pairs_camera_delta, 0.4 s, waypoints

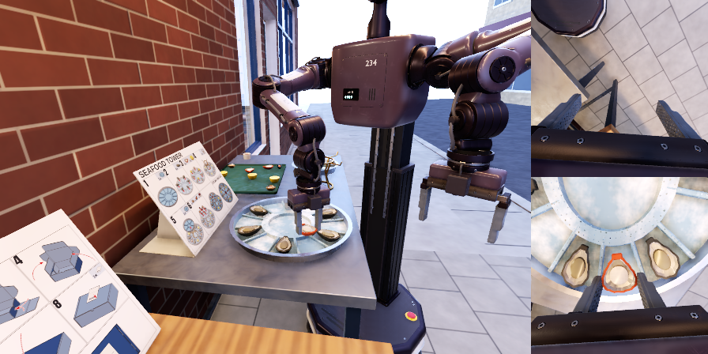R 125 148 794, 5 94 33, 95 -14 28, 50. L 381 95 548, 5 94 33, 63 23 -74, 110. Base. Camera 482, -5 -94 -33

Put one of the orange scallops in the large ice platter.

R: position x=+8 y=+38 z=+0 rotation rx=-0.3 ry=-0.3 rz=-0.3 grip=-6 | L: position x=-1 y=+0 z=+0 rotation rx=-0.1 ry=+0.0 rz=+0.0 | base forward=+0 left=+0 turn_left=+0.0
